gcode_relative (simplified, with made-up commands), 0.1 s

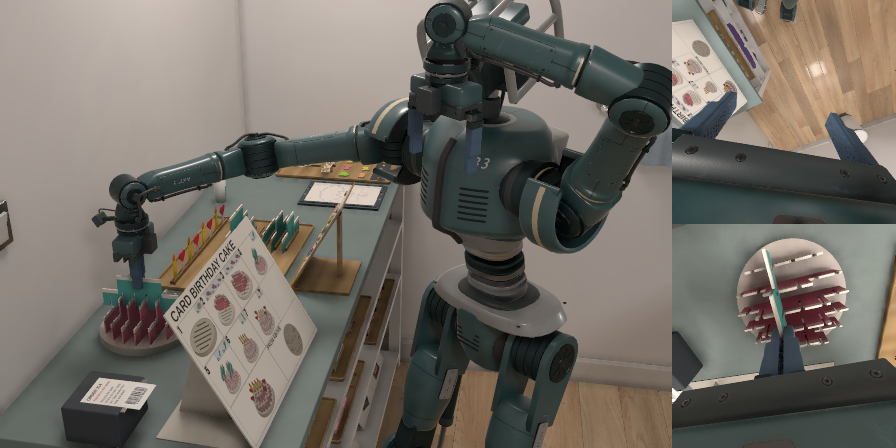R 565 -473 133, 0 0 -100, -76 -65 0, 2. L 314 161 540, 0 0 -100, 0 100 0, 110. Base. Camera 1218 1054 1001, -56 -72 -42, -79 62 -1

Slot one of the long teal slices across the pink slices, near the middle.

T1 G91 G1 X-0.7 Y-0.9 Z-6.2 A0.0 B0.0 C0.0 S0.0
